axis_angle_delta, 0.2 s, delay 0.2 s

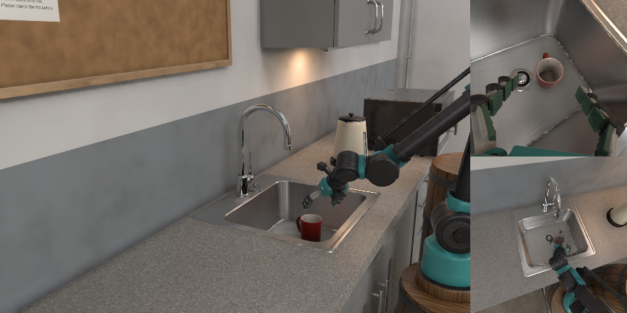R 195 -479 174, -41 -50 -76, -77 64 -1, 104. Camera 1576 58 782, -81 -52 -28, -53 85 -3

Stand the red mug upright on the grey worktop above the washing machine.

position: -0.6 -0.6 -1.5; rotation: 1.00 -0.07 0.00 0.6
